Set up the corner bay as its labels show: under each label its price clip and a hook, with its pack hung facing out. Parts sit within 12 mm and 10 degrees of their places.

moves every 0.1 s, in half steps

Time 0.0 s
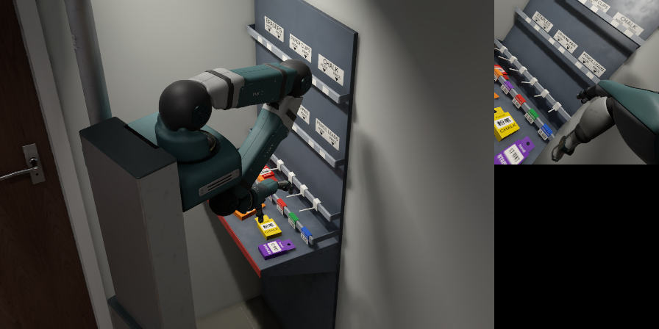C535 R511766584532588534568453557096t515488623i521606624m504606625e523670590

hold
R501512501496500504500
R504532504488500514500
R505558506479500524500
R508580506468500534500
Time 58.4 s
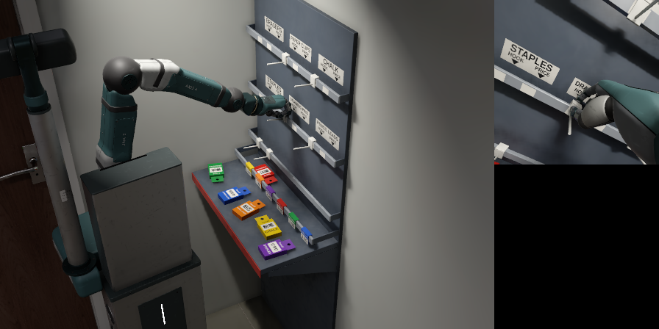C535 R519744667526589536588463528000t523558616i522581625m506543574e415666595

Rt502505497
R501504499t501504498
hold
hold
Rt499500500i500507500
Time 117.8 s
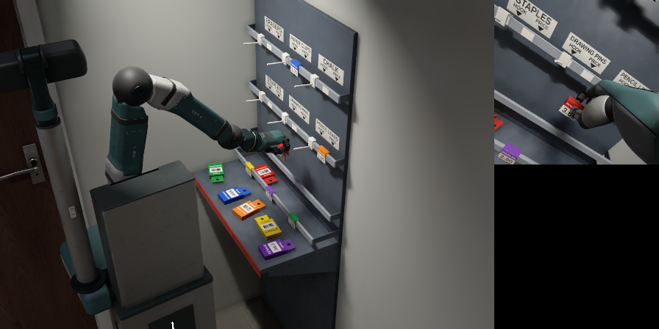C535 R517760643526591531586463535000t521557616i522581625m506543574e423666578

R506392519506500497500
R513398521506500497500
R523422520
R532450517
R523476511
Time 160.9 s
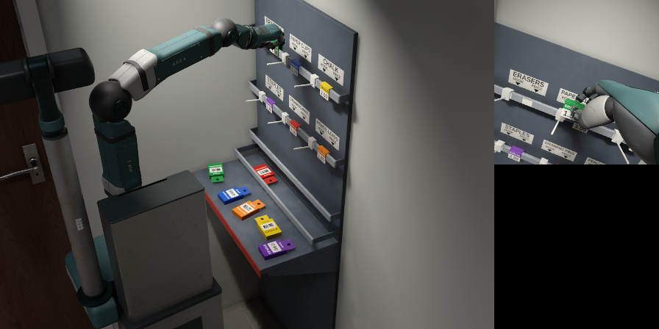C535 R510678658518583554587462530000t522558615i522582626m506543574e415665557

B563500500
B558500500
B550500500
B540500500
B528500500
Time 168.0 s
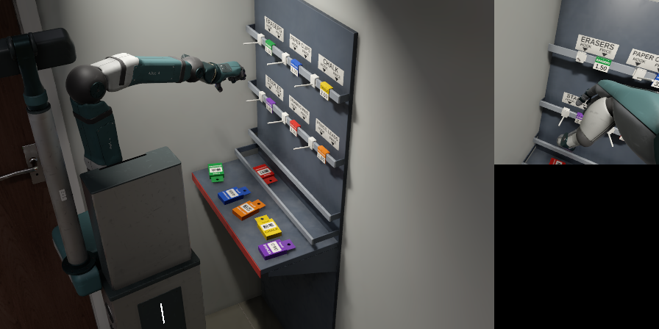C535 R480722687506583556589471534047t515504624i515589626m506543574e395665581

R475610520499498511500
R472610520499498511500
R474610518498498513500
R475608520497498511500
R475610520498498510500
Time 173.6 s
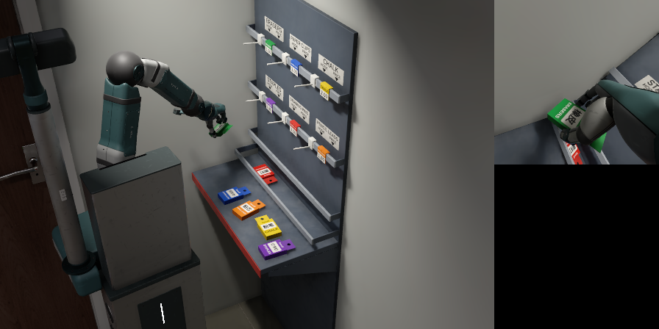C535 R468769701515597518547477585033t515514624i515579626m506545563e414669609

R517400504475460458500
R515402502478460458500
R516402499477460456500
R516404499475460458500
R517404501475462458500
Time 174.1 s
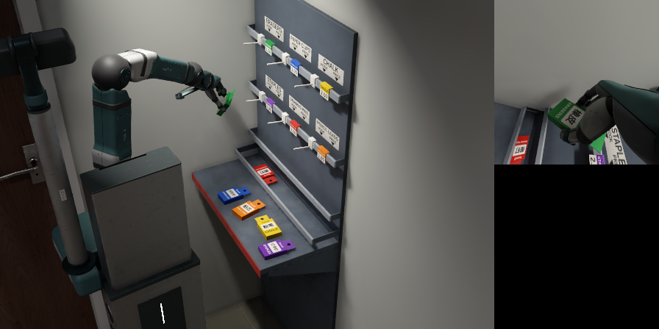C535 R473743701547588509505487599033t515514624i515579626m506545563e408666598

R518402500477462456500
R518404500477462456500
R519404497477462456500
R519406497475464458500
R519412497477466459500
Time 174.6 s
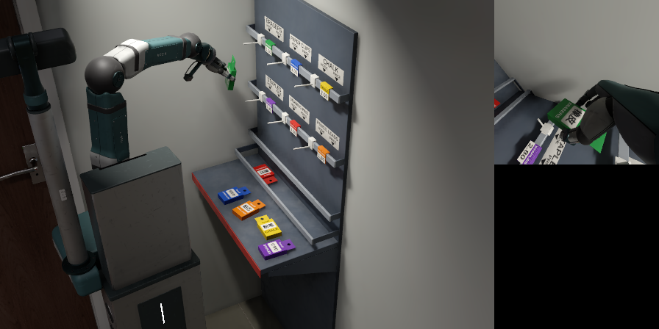C535 R479717700574566513471513595033t515514624i515579626m506545563e404665593

R517424498481470464500
R513444496484478474500
R509466498491488484500
hold
hold
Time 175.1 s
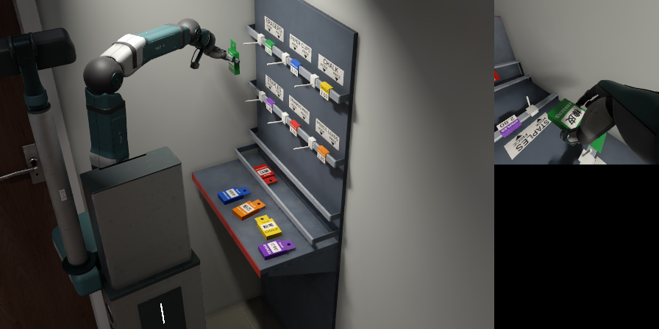C535 R481706700582554519462528588033t515514624i515579626m506545563e404665592

hold
hold
hold
R501500499
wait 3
B496500500
B483500500
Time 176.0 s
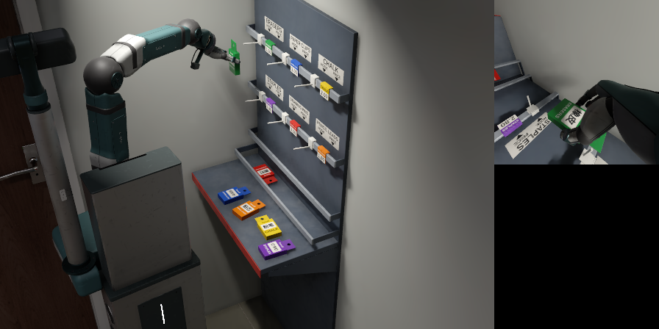C535 R482706700582554518462528588033t515514624i515579626m506545563e404665591

B469500500
B461500500
B464500500
B477500500
hold
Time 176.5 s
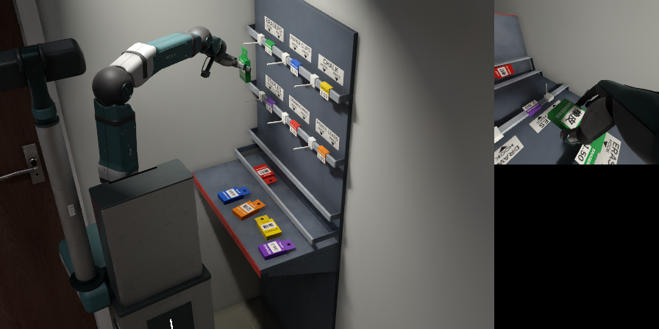C535 R490706685582554519462527588033t515514624i515579626m506545563e412665577

hold
hold
hold
hold
hold
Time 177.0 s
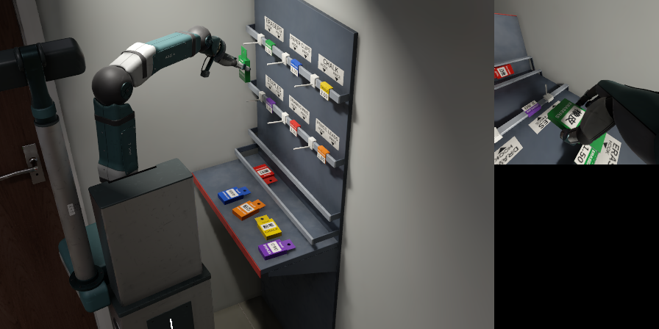C535 R490706686582554518462527588033t515514624i515579626m506545563e412665578

hold
hold
R490500522500496500500
R478500544500492500500
R474500555500490500500
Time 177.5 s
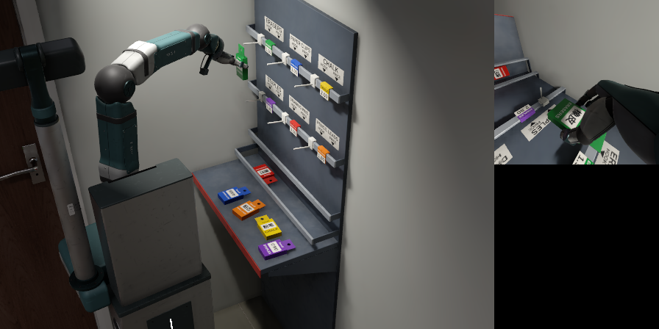C535 R487706692581554521459527587033t515514624i515579626m506545563e413665580

R475498550500490500500
R484500530
R492500512
hold
hold
hold
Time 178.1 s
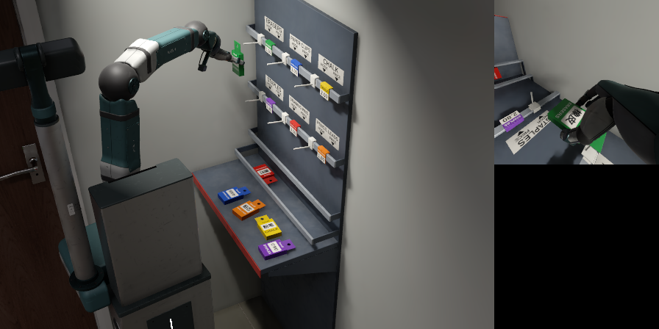C535 R484706697581554524456527585033t515514624i515579626m506545563e415666584

hold
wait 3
R508500503
R517500507499500499500
R522502510
R522502510499502499500
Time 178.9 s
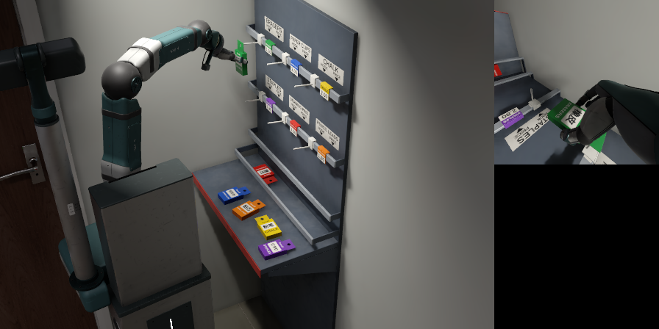C535 R488706699581554523457529585033t515514624i515579626m506545563e416666586

R519502510
R518500508
R522502510499502499500
R525504510
R523504511
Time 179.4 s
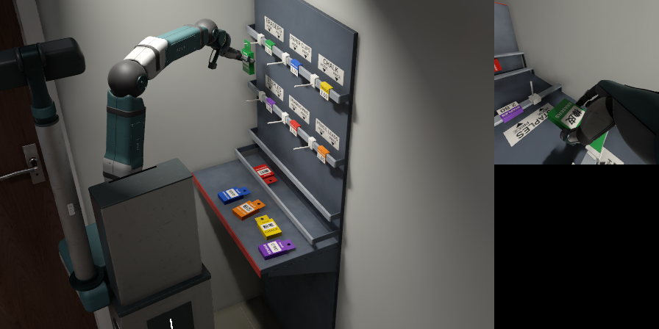C535 R493707701582553522458530586033t515514624i515579626m506545563e419667590

R519504510500502497500
R512502505
R507502502
R503500500500500500500
R500500500
hold
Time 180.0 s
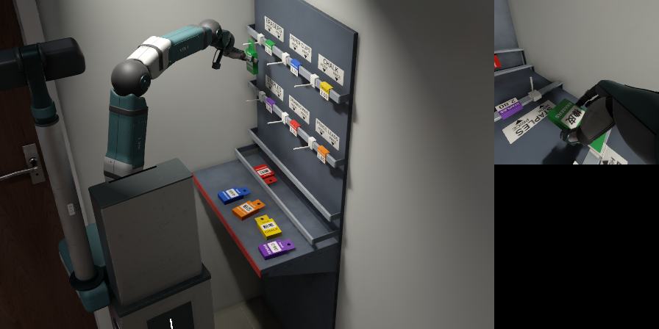C535 R496707702582552521459530586033t515514624i515579626m506545563e421668592

hold
Rt500507499i500493499
Rt499500500i500499500
Rt500498500i500502500
Rt500496500i500504500
Rt500490500i500510500m500499503
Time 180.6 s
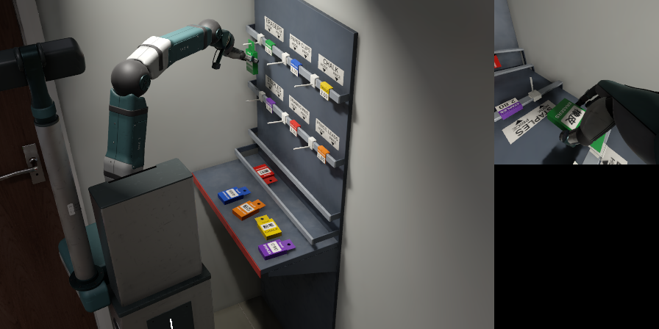C535 R496707702582552521459530586038t515511624i515583626m506545563e421668592

Rm500500506
Rt500495500m500500506
Ri500501500m500500506
Rm500499505
Rm500499504
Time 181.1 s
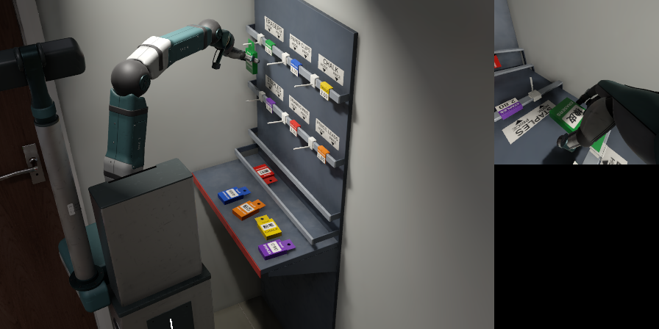C535 R496707702582552521459530586048t515504624i515590626m506543572e421668592

hold
hold
R477502489500498500500t500503500i500499500
R453504478499494501500t501508500i501495500m500501499
R444516470490490501500t500503500i500499500m500501501
R453534472480488502500t500498500m500500501
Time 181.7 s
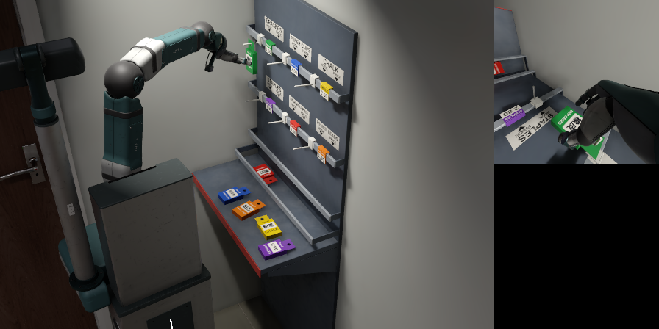C535 R488708698582553523455532584042t515509624i515587626m506544573e417666587

R467568478464482502500
R478594479452478506500
R483608478444476507500
R484610479444472510500
R484608479446470511500
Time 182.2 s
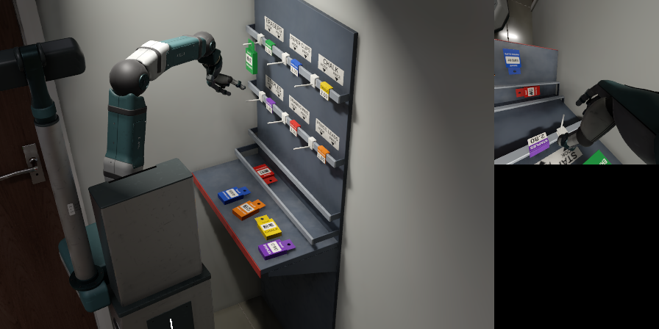C535 R482733692575565515439559553046t515505624i515589626m506543574e420668594

R484608479447470513500
R484610479448470517500
R485610481449468519500
R487610479449468521500
R487608479452468524500
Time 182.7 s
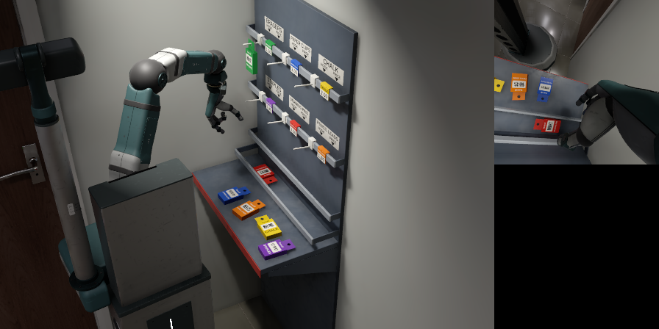C535 R477762686561579501421561503046t515505624i515589626m506543574e429677613

R487610479453468526500
R487610479456468529500
R487610479456470532500
R487610479458470535500
R488606481461472535500
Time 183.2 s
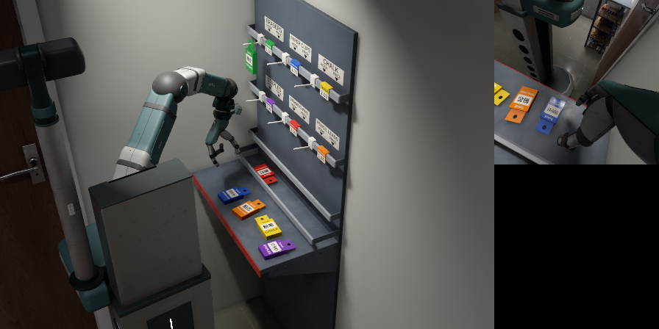C535 R473791680540590481414530459046t515505624i515589626m506543574e440698633

R490598482466476534500
R491578487473482527500
R492556491482488519500
R495526494491494511500
hold
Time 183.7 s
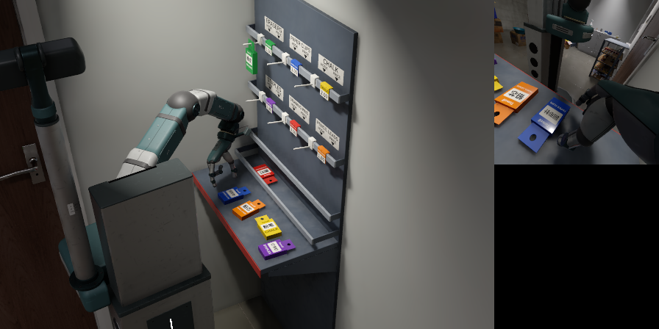C535 R470809676524591466418500443046t515505624i515589626m506543574e445718644

R500500500
R500500500
hold
B494500500
B484500500
B471500500
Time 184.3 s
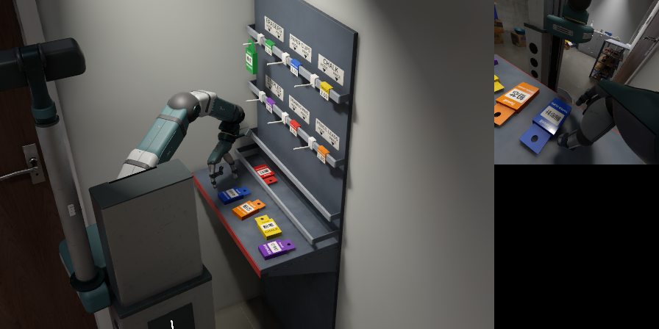C535 R471809674524591466418500443046t515505624i515589626m506543574e446718642

B460500500
B451500500
B443500500
B437500499
B433500499
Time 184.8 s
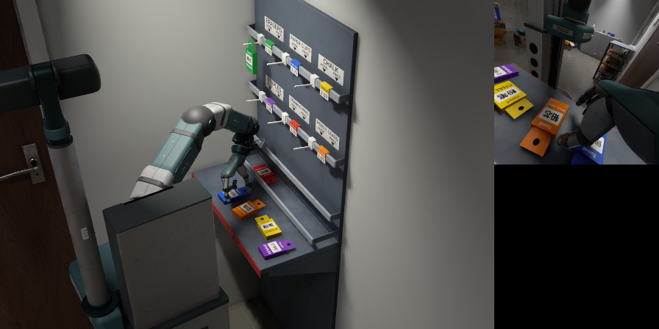C535 R485809651524591466418500443046t515505624i515589626m506543574e460718619

B432500500
B433500500
B436500500
B441500499
B448500500
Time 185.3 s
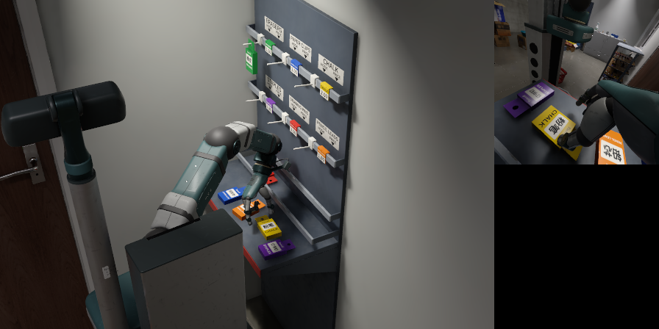C535 R503809621524591466417500444046t515505624i515589626m506543574e477718589

B457500500
B467500500
B478500500
hold
hold
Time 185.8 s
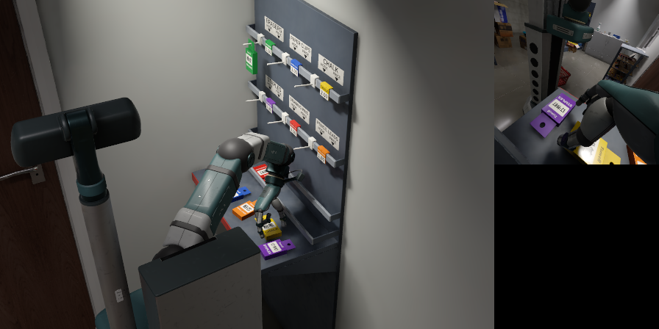C535 R511809608523591466417500444046t515505624i515589626m506543574e485718576

hold
hold
hold
hold
hold
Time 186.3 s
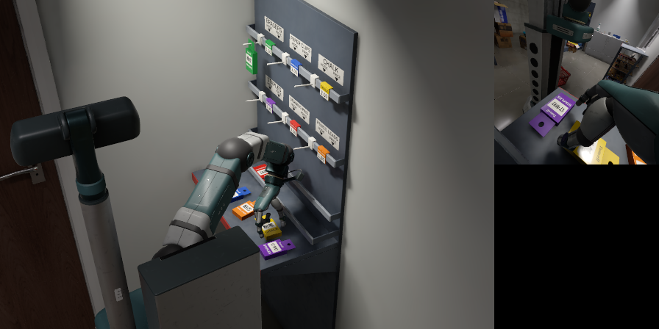C535 R510809608524591466417500444046t515505624i515589626m506543574e485718576

R489500523500496500500
R478500544500490500500
R473500554500490500500
R476500545500490500500
R486500529
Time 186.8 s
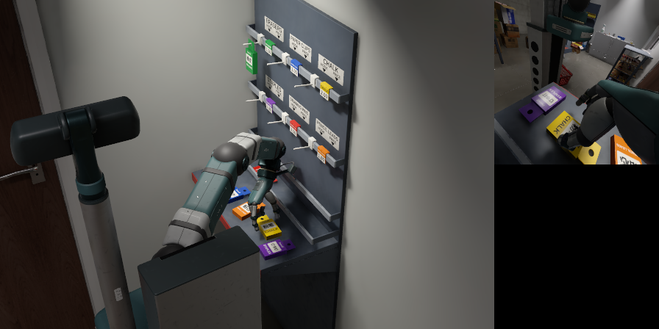C535 R505809618526591468421500438046t515505624i515589626m506543574e481725581

R495500512
hold
R500500500
hold
hold
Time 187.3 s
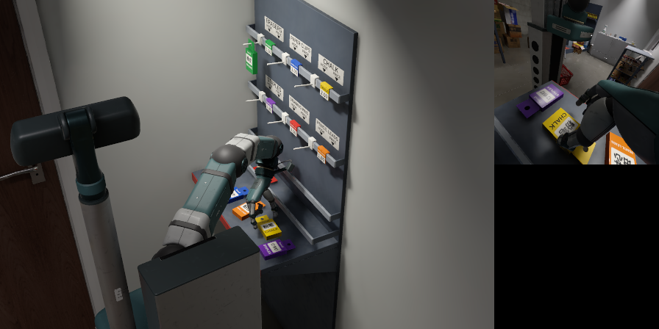C535 R505809620526591468422500437046t515505624i515589626m506543574e480727582

R508516503
R517532507501500501500
R515542505
R507538502
R500522500500500500500
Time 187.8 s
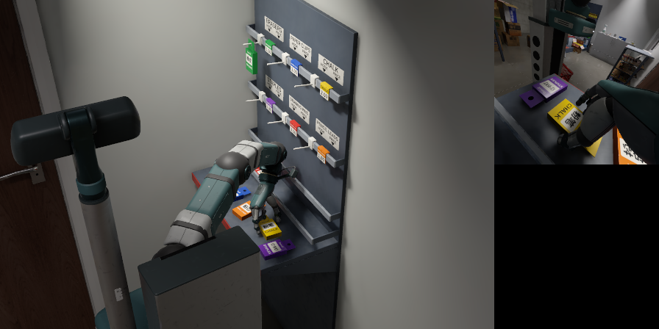C535 R507817621525591468422500438046t515505624i515589626m506543574e482734583

hold
hold
hold
Rt500505500i500497500
hold
Rt500505500i500497500
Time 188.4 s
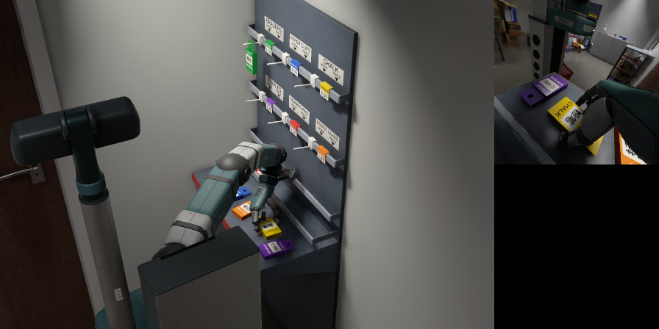C535 R507817621525591468422500438041t515509624i515586626m506543574e482735583

Rt500504500i500497500
Rt500504500i500497500
Rt500504500i500497500
Rt500503500i500496500
Rt500503500
Rt500501500i500498500
Rt501506499i501494499m500500498
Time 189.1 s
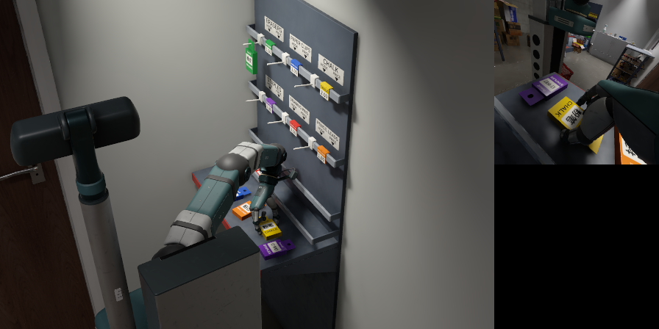C535 R507817621525591468422500438035t515513624i515582626m506543574e482735583

Rt501511499i501489499m500500497
Rt501512499i501488499m500500497
Rt500514499i501486499m500500497
Rm500500497
Rt501514498m500500497
Rm500500497
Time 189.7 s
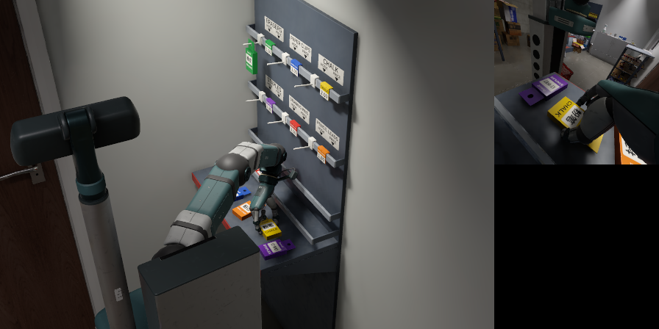C535 R507817621525591468422500438032t515515624i515580626m506543568e482735583

hold
R499488499i501486498m500500497
R496464498
R492444497506502495500m500500497
R489438491515508484500
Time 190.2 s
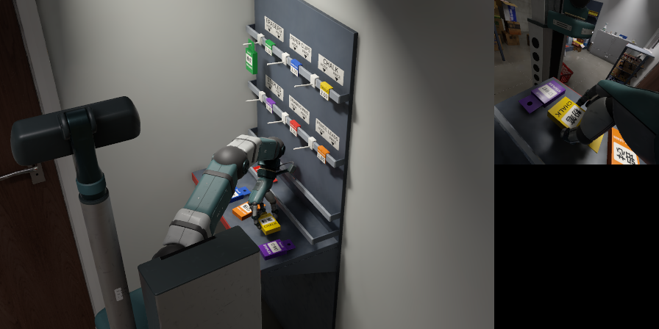C535 R506810620528592471421504438031t515515624i515580625m506544564e481728582

R491438490525518474500
R498438491533526468500m500501499
R505432493539530465500
R507426493543532467500
R510416493546532470500
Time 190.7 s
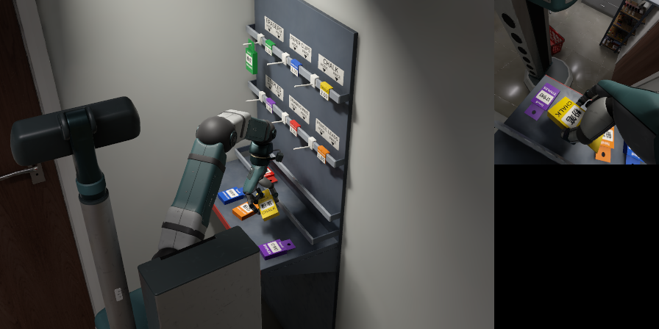C535 R507792619549587491416544468032t515515624i515580625m506544563e475696567

R513406496545532473500
R514396498545532476500
R514392498545530478500
R516392499545526481500
R516392499545526484500
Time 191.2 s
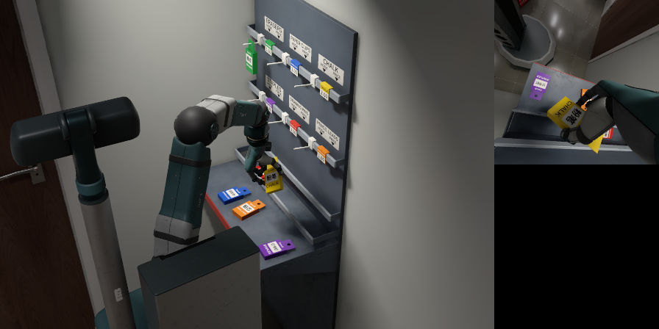C535 R511764620566575510425564513032t515515624i515580625m506544563e465675542

R516392499546526485500
R516392499546526485500
R516392499547524487500
R516392499549524488500
R516392499549522491500
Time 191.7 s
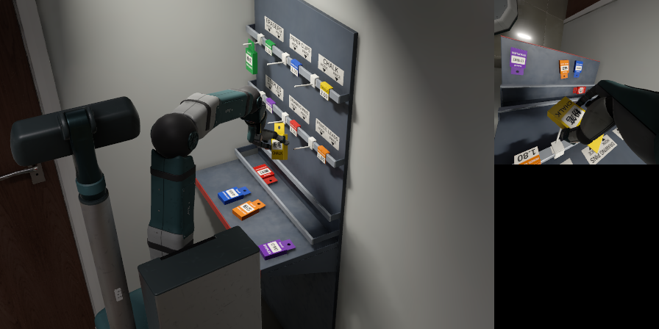C535 R516735620577559522440557556032t515515624i515580625m506544563e456666519

R517392501549522491500
R517394501550520493500
R516398499548518494500
R514414498541514495500
R511436501531510496500
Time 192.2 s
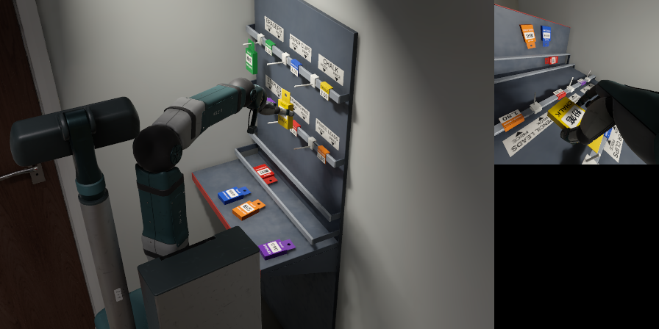C535 R520709620584544530454530583032t515515624i515580625m506544563e449665505

R508462500519506497500
R503484500509502498500
hold
hold
hold
hold
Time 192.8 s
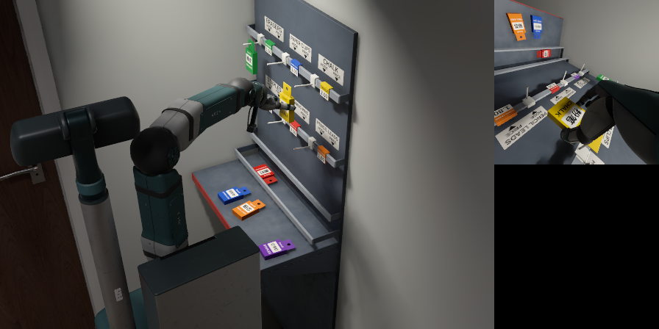C535 R520705620585541532456526586032t515515624i515580625m506544563e448665503

R511500503
R521502508499502499500
R523502511
R521500511500502500500
R518502508500502500500
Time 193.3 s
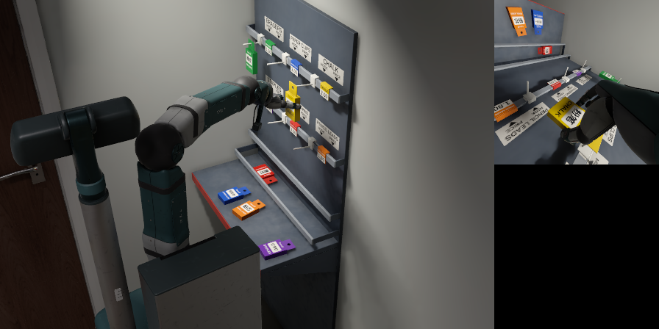C535 R525706622586541530457526586032t515515624i515580625m506544563e450665506

R521502508499502499500
R522502510499502499500
R525504510
R523502511500502500500
R519504510500502500500
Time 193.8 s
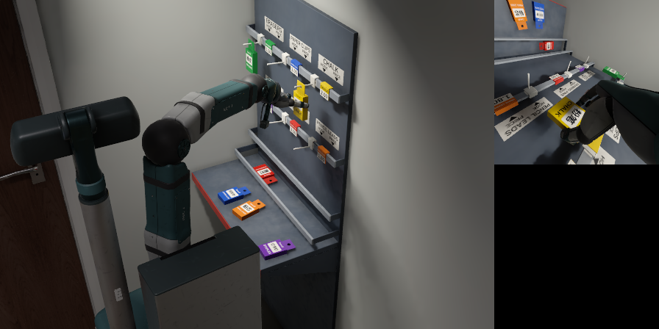C535 R531707625587541528459528587032t515515624i515580625m506544563e452665511

R512504505
R507502502
hold
hold
hold
Rt501511499i501490499
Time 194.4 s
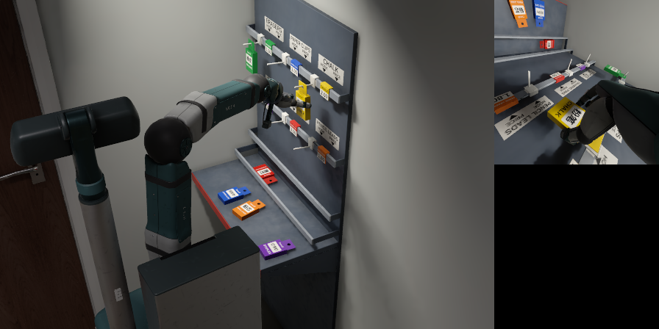C535 R532707626587541527460528587032t515515624i515580625m506544563e453665513

Rt500504500i500497500
R500500500500500500500t500499500i500501500
Rt500497500i500503500
Rt500495500i500504500
Rt500489500i500509500m500499505
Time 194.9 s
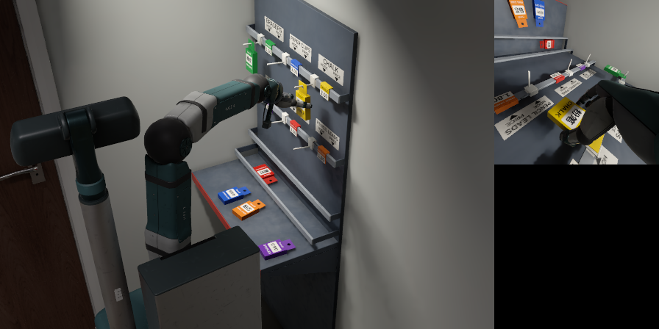C535 R532707626587541527460528587039t515511625i515585626m506544563e453665513

Rt500492500i500506500m500500506
Ri500503500m500500507
Rm500500506
Ri500499500m500500505
Rm500500503
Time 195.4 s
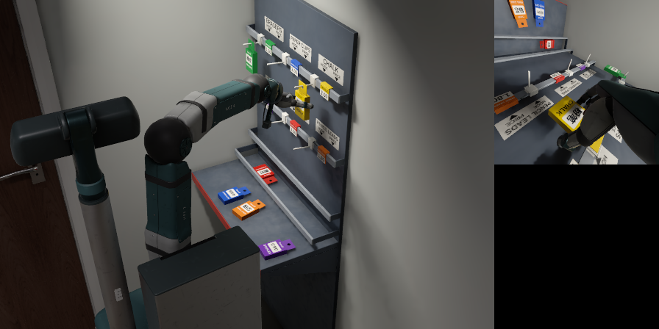C535 R532707626587541527460528587048t515504624i515589626m506544573e453665513

Rt500501500
hold
R496500498t501500500
R477500489500496500500t500504500i500496500
R456502481500494500500t500499500i501500500
R440514484501492501500t500505500i501495500
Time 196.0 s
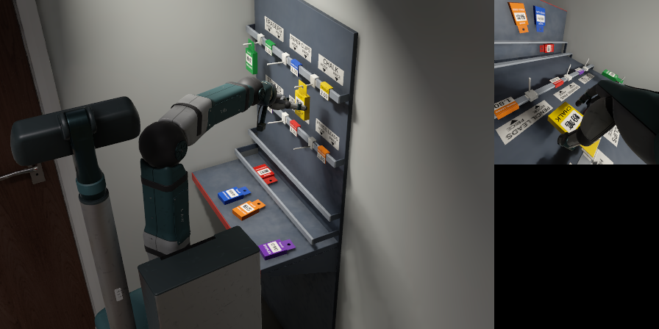C535 R526707623586540530457527586045t515505625i515587626m506544574e451665509

R436534498501492504500t500500499i500501500
R441560524501492510500t500500499
R445576541502494514500t500498500
R445588552502494514500
R445588552502494514500
